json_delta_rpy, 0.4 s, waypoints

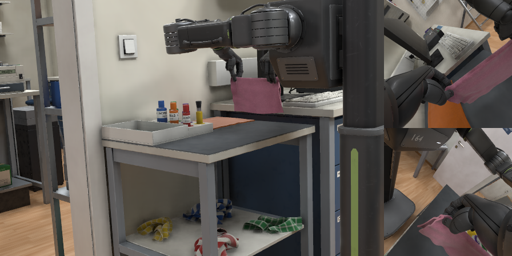R 307 -153 981, 0 -1 -100, -1 100 -1, 0, tips 14 38 102, 20 49 104, 6 49 104, -8 36 47, -18 35 43. L 480 -152 983, 1 0 -100, -1 100 0, 0, tips 13 -38 102, 20 -49 105, 5 -47 104, -9 -36 47, -18 -35 43. Base. Camera -671 1260 1095, 69 -71 -15, -72 -69 -5

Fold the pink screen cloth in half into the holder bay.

{"right": {"position": {"x": 1.6, "y": 73.1, "z": 3.3}, "rotation": {"roll": 0.2, "pitch": 0.0, "yaw": -0.6}, "thumb": {"thumb_x": 5.5, "thumb_y": 32.1, "thumb_z": -23.2}, "index": {"index_x": -3.4, "index_y": -19.2, "index_z": -9.5}, "middle": {"middle_x": -2.3, "middle_y": -19.6, "middle_z": -11.2}, "ring": {"ring_x": 0.5, "ring_y": -1.2, "ring_z": 0.8}, "little": {"little_x": 0.6, "little_y": -0.7, "little_z": 0.2}}, "left": {"position": {"x": 2.2, "y": 73.7, "z": 4.5}, "rotation": {"roll": 0.0, "pitch": 0.7, "yaw": -0.6}, "thumb": {"thumb_x": 5.3, "thumb_y": -33.4, "thumb_z": -24.3}, "index": {"index_x": -3.7, "index_y": 21.1, "index_z": -11.1}, "middle": {"middle_x": -0.8, "middle_y": 19.2, "middle_z": -11.3}, "ring": {"ring_x": 0.5, "ring_y": 1.2, "ring_z": 1.2}, "little": {"little_x": 0.5, "little_y": 0.8, "little_z": 0.6}}, "base": {"forward": 0.8, "left": 0.7, "turn_left": 0.0}}
